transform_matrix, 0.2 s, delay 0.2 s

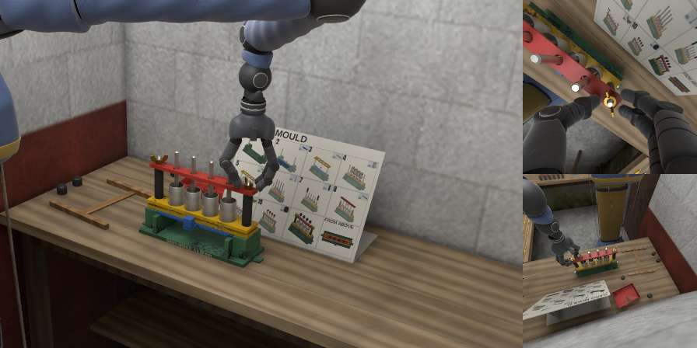R 651 -376 214, 0 1 -100, 67 -74 0, 32, tips 0 -28 176, 15 27 178, -15 26 178. Base. Camera -565 -1238 860, 76 52 -39, 58 -81 6
matrix: 0.743 0.669 0.003 0.651 0.669 -0.743 0.008 -0.376 0.007 -0.004 -1.000 0.214; gripper: 0.032; thumb: 0.000 -0.028 0.176; index: 0.015 0.027 0.178; middle: -0.015 0.026 0.178
base: 0.000 0.000 0.000

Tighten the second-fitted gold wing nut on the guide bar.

matrix: 0.744 0.668 0.004 0.652 0.668 -0.744 0.008 -0.376 0.008 -0.003 -1.000 0.215; gripper: 0.023; thumb: 0.000 -0.024 0.176; index: 0.015 0.022 0.178; middle: -0.015 0.023 0.178
